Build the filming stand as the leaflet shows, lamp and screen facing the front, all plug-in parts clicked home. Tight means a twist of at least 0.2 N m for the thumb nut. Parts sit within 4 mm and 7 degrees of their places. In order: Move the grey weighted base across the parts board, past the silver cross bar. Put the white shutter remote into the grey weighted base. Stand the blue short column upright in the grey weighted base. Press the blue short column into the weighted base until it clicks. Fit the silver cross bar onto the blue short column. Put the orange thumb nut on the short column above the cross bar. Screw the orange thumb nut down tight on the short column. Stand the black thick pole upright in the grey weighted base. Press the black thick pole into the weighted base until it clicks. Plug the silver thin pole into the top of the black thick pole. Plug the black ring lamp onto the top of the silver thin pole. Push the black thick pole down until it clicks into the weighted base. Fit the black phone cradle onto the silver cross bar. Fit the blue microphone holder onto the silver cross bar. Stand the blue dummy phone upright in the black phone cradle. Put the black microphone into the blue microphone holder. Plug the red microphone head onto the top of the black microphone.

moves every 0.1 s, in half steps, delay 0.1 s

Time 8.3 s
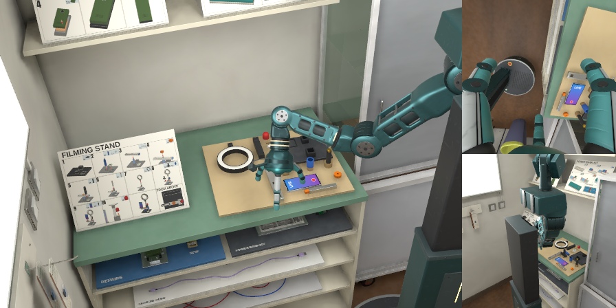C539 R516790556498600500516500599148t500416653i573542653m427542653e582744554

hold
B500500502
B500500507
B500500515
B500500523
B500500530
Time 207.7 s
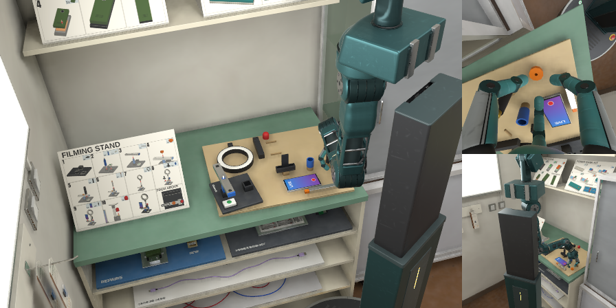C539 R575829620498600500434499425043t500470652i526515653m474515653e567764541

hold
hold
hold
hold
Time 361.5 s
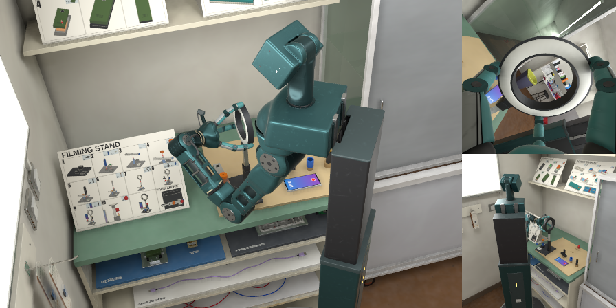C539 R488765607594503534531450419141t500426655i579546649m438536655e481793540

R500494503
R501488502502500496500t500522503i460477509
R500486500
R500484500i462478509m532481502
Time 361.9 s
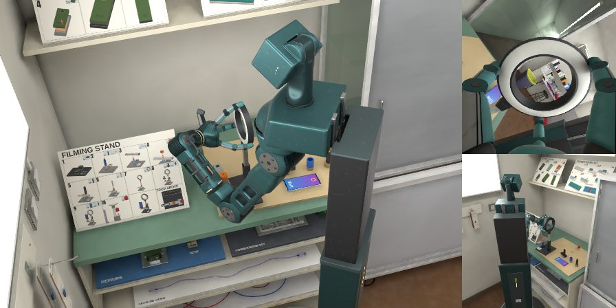C539 R488765608594502534530450419142t500426655i578545649m437537655e481793541

hold
hold
R503500500502500496500
hold
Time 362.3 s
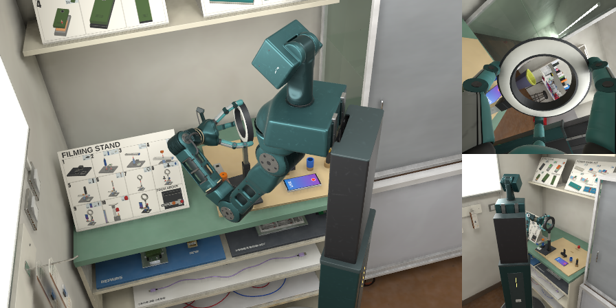C539 R488763607594502534530450419142t500425655i578545649m437536655e481792541

hold
R503502500
R503504500m531480502
R501508502m531480502
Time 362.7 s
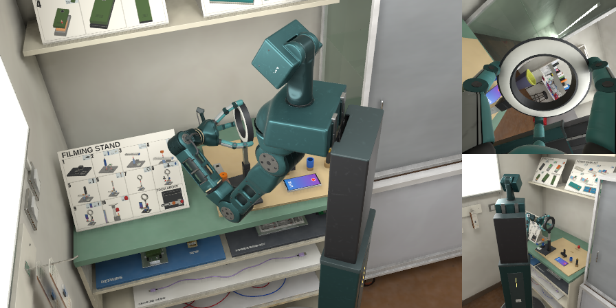C539 R488763607594501534530450419142t500425655i578545649m437536655e481793541

R500512500m531480502
R502514499500500497500m531480502
R503512500m531480502
R503516500500500500500i462478509m531480502
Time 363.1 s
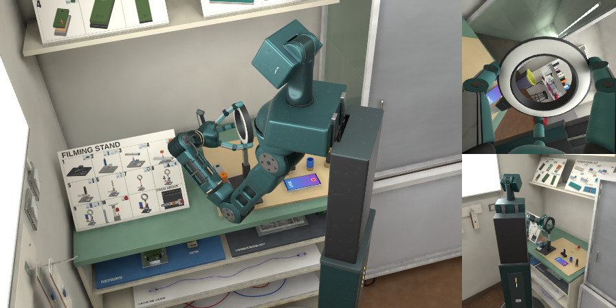C539 R488765607594501534530450419142t500426655i579545649m437536655e481793540

R501520502m530480502
R501522502i461478509m530480502
R500524503499500498500i459476509
R500524503497500500500
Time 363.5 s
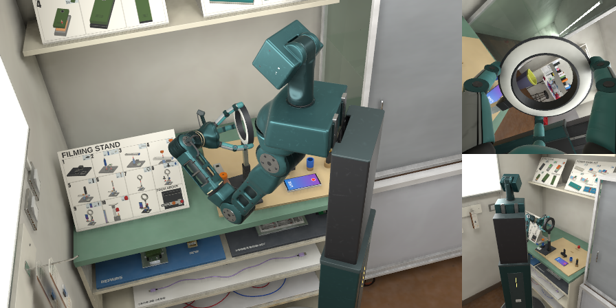C539 R488765607594502534531451419141t500427655i580546648m438536656e482793540

R501524504
R501524504
hold
hold
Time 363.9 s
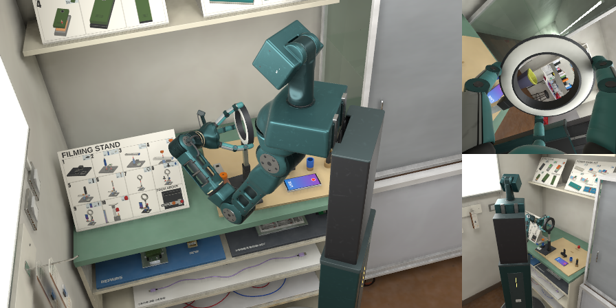C539 R488766607594503534531451419140t500428656i582547647m440535656e482793540

hold
R500520503
R500518503
R500514503
R500510503499500496500
R500508503
R500504503500500494500
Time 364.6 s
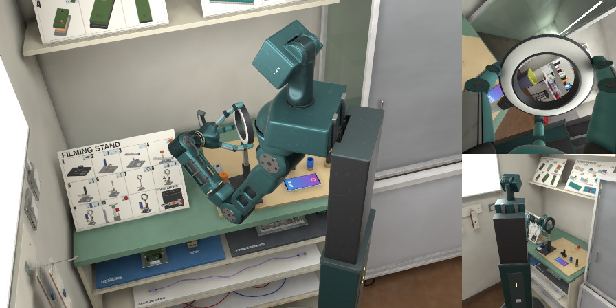C539 R488766607594503534531450419140t500428656i582547647m440535656e482793540

R501500502
R501498502i458476511
R501496502502500496500
hold
